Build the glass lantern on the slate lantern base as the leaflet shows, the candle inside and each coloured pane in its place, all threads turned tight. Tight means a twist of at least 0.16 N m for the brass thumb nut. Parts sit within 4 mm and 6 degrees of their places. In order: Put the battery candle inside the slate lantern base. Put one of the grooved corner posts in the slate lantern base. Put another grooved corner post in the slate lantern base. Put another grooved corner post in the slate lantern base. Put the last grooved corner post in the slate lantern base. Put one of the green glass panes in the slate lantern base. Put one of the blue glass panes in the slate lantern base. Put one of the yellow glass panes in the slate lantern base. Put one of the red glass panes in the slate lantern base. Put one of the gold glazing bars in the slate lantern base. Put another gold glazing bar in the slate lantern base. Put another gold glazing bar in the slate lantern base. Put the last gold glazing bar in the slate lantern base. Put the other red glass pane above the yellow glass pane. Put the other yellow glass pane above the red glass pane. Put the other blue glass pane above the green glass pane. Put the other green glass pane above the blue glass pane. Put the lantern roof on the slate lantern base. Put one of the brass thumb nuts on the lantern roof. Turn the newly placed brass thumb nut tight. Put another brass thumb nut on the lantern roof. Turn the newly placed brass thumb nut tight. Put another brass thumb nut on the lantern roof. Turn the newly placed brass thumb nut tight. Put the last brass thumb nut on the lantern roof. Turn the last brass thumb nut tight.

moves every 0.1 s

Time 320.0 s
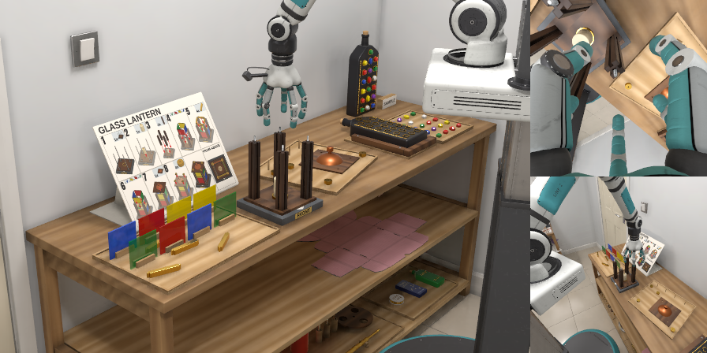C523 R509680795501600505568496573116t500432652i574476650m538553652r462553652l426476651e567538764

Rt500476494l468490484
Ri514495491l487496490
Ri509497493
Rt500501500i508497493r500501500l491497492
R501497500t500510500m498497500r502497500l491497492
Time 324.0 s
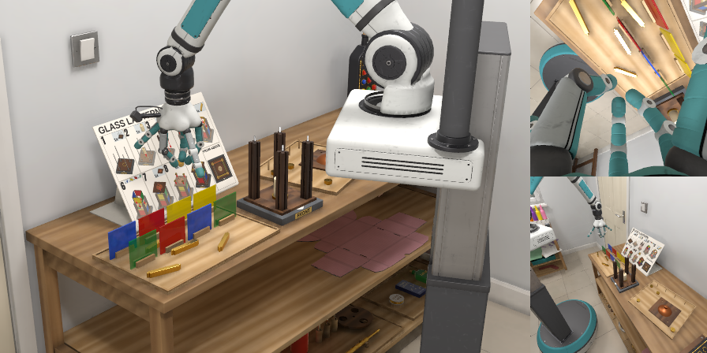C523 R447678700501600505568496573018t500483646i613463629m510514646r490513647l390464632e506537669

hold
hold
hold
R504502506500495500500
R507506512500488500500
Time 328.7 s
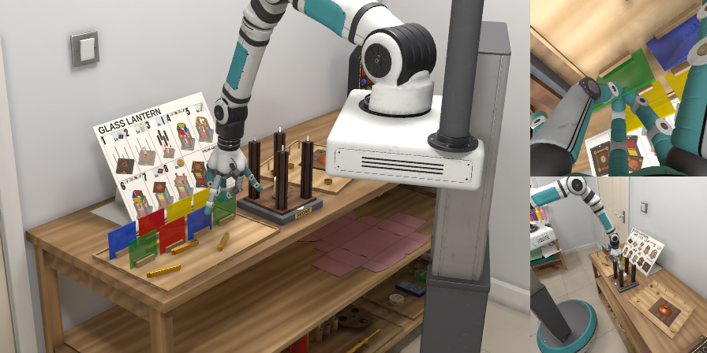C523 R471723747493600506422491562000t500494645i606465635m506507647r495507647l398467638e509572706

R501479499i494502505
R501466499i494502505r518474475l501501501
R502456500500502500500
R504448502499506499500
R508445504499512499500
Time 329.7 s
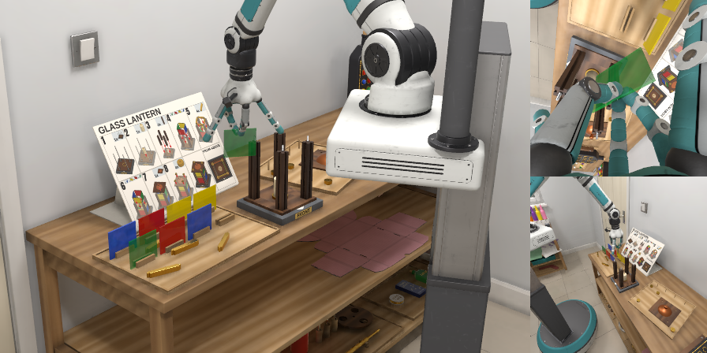C523 R483677755499600508476492597000t500494645i600468640m506507647r495507647l400468640e523540695

R525474515501541499500
R525479515502541499500
R525483515502540499500m482476476l501500500
R524487514503538499500
R522490513503535499500
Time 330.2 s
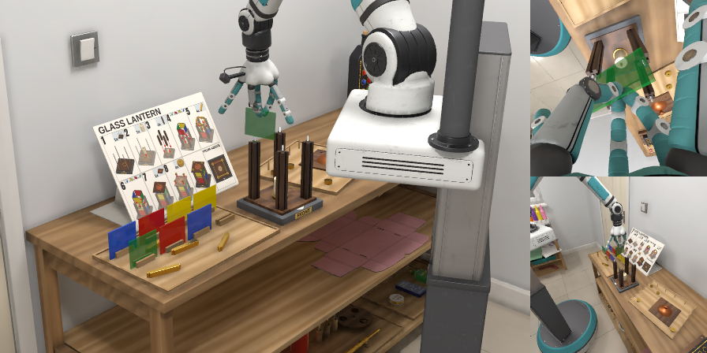C523 R495668762506599509542489590000t500494645i600468640m506507647r495507647l401468641e530535694

R517495510503528500500l504501502
R512501506502519500500r519474474l506502503
R506507502501509499500
R503509500t501529476m481477477l505502503
R501506499501500500500t501529476l505501502
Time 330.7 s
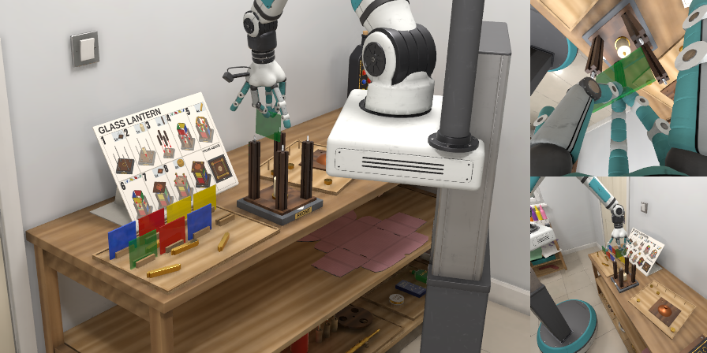C523 R500670766510599509567487573000t500494645i600468640m506507647r495507647l407470643e531537697

hold
hold
hold
hold
R500501499499500499500
R500504499498500498500
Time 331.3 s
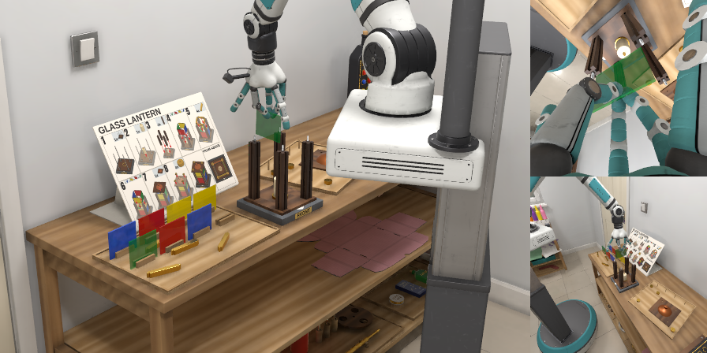C523 R500671766510599509567486573000t500494644i600468640m506507647r495507647l411471645e531537697

R501505499498500498500
R501504499498500499500
R501504499
R501505499
R501505499
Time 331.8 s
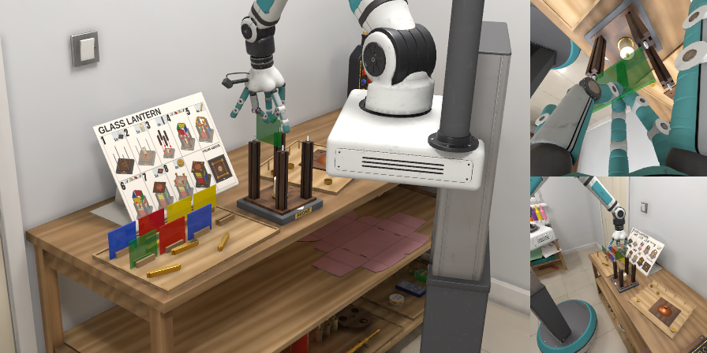C523 R500674766512599507567487573000t500494644i600468640m506507647r495507647l411471645e530540699

R501504499
R501504499
R501504499
R500505499
R500504499t501528476m482477478r519473473
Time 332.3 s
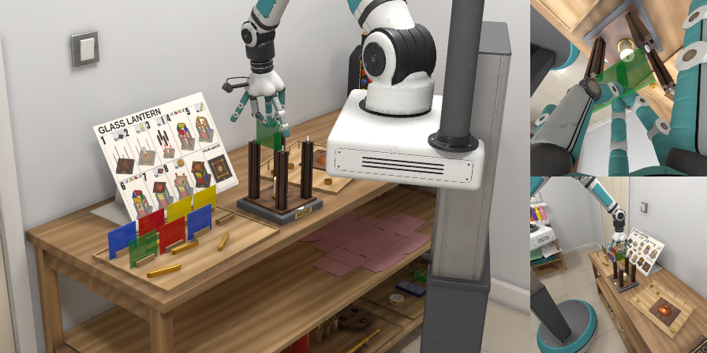C523 R500677766512599507567487573000t500494644i600468640m506507647r495507647l411471645e529542701

Rt501528476
R501499499t501528476
Rt501528476
Rt501528476
R501502499t501528476
R501509499t501529476
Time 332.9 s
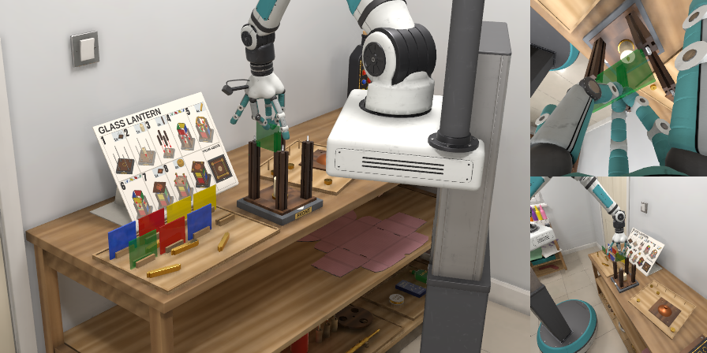C523 R500679766512599507567487573000t500494644i600468640m506507647r495507647l411471645e529542701

R501519499t501529476
R500528499t501528476
R501533499t502528476
R501535499t502528476m482478478
R501535499t502528476
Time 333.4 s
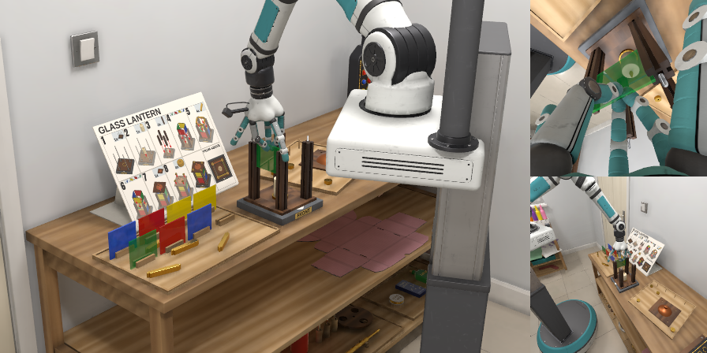C523 R500696766512599506567487573000t500494644i600468640m506507647r495507647l411471645e525552707

R501536499501499500500t502528476r519472472
R501535499t502528476
R501532498t502528476
R500526499t502528476
R500518498t502528476m482478479
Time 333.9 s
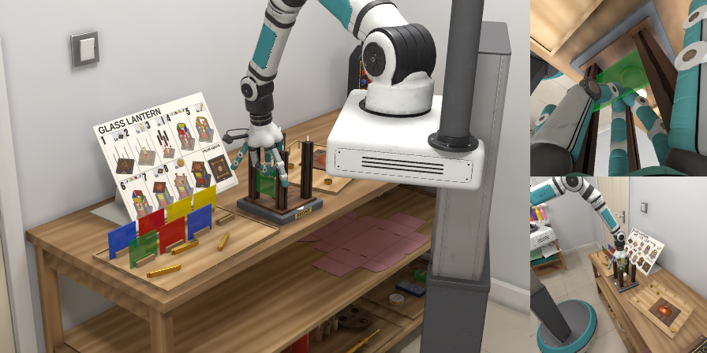C523 R500713766512599507566487574000t500494644i600468640m506507647r495507647l411471645e522566712

R501512499t501518487m488486488r513482485
R501509499t500503498m498497498r502497498
R500507499t500499500m500501500r500501500
R500502499
R500500499t500500499m500500499r500500499
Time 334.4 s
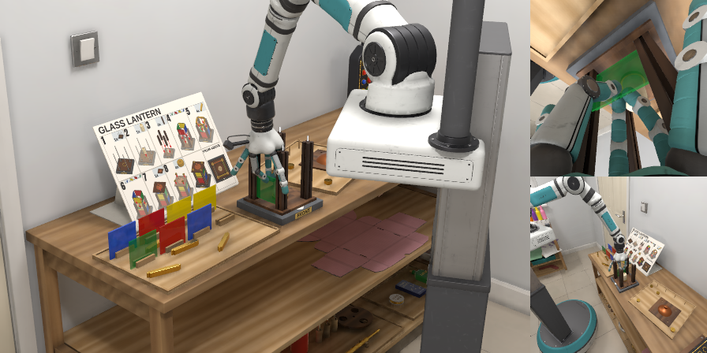C523 R500717766511599508567487574005t500492645i600468640m507510648r494509648l411471645e521569714

Rt500500499m500500499r500500499
Rt500496499i501500499m502502499r498502499l498500499
Rt500493500i506498495m502503499r497503499l489497494
Rt500493501i509497493m501502499r498503499l484495491
Rt500497502i509497493r499502500l486495492
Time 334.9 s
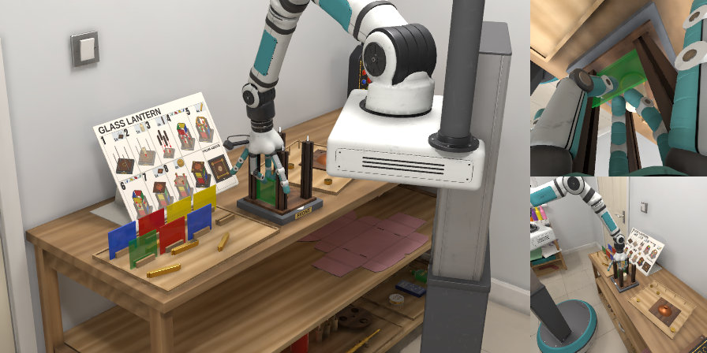C523 R500717766511599508567487573014t500485645i603466638m509512647r491512646l399467639e521569714

Rl489496492
Ri504499496l491497493
R500496499i506498495l493498494
R500487499
R500475499
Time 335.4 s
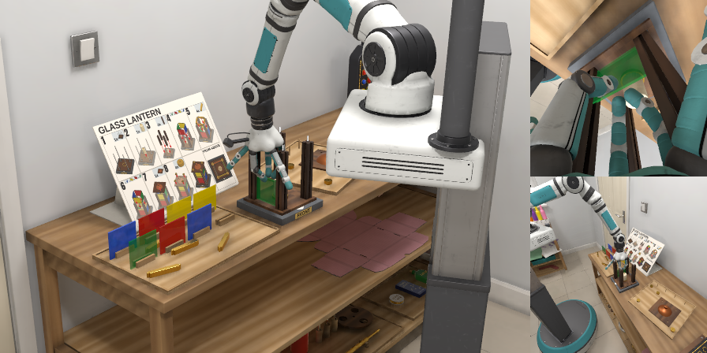C523 R500714766511599508566487574014t500485646i612464630m509512647r491513647l388463630e521567713

R500460499l499500499
R500451498
R498449497499497499500
R494455493498492500500t500498500m501502500r499501500
R486468486498485500500
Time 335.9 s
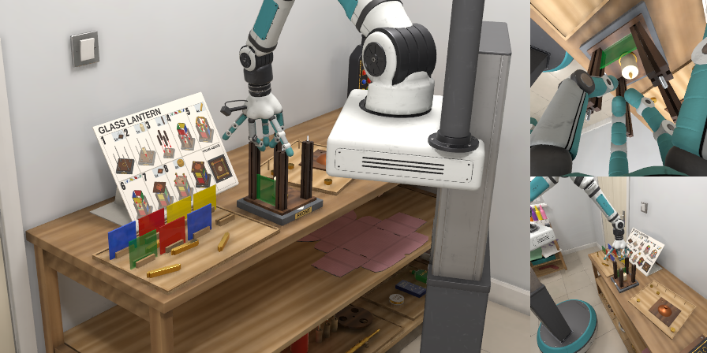C523 R498690764511599507560488579016t500484646i612464630m509513647r491513647l387463629e525550705

R477483480497476501500
R469498473496468501500
R465509469497462502500
R463518467497460502500
R463524467498460502500
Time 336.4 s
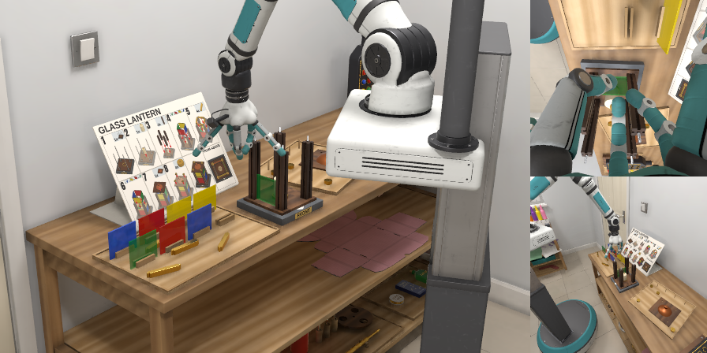C523 R480693748504600507499493600018t500483646i612464630m510514647r490514647l387463629e517548698

R463528467498460503500
R464529468499460503500
R466530469500462503500
R469530472500466503500
R475526477501472502500
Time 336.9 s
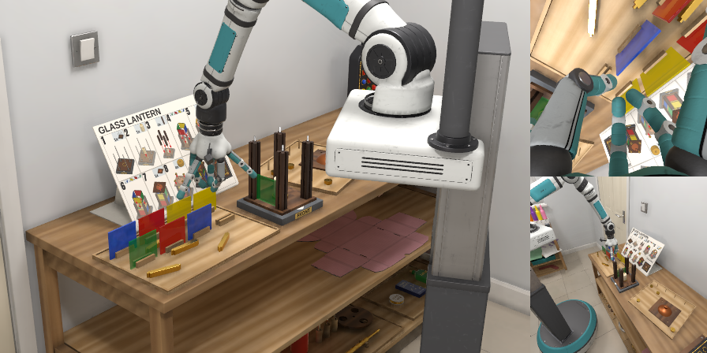C523 R461710732496600506436493576018t500483646i612464630m510514647r490514647l387463629e504559694

R481521482501478502500
R487514488500485501500
R493508493500491501500
R497503497
hold
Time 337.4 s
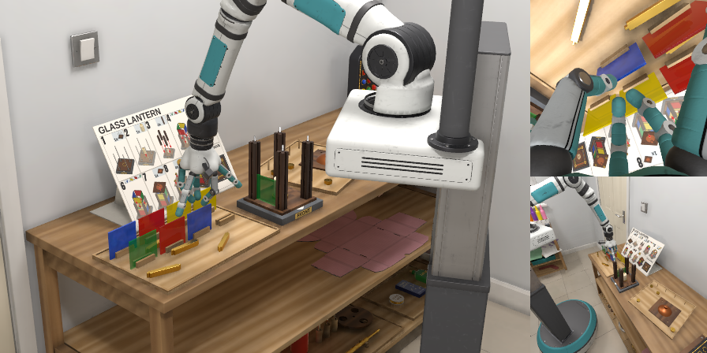C523 R456716727494600505422492562018t500483646i612464630m510514647r490514647l387463629e499565693

hold
R502504500
R502510500
R501514500
R500513500t500501500m499498500r501498500
